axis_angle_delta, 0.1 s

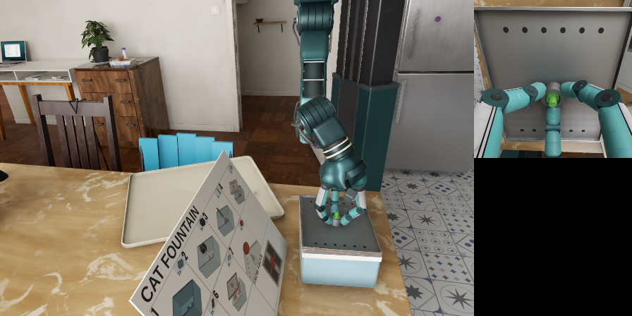R 253 463 121, 2 -2 -100, 59 -80 3, 20, tips 0 -18 152, 16 9 152, -16 9 151. Base. Camera 614 988 592, -22 -86 -46, -96 28 -6

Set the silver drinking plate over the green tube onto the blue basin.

position: -0.1 0.2 0.1; rotation: 0.74 -0.59 0.32 0.1; gripper: 0.5; thumb: 0.0 2.2 -1.1; index: -2.4 -1.7 -1.7; middle: 2.3 -1.4 -1.5
base: 0.0 0.0 0.0
